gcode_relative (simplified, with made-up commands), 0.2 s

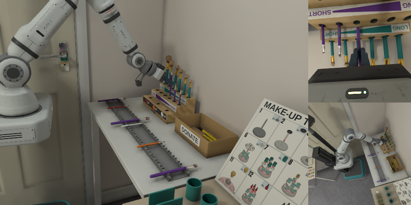R 726 117 166, 83 14 -54, -16 99 1, 7. Camera 259 -1057 522, 29 89 -35, 95 -30 4

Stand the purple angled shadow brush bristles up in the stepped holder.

G91 G1 X0.1 Y-1.5 Z-6.7 A0.0 B0.0 C0.0 S0.4
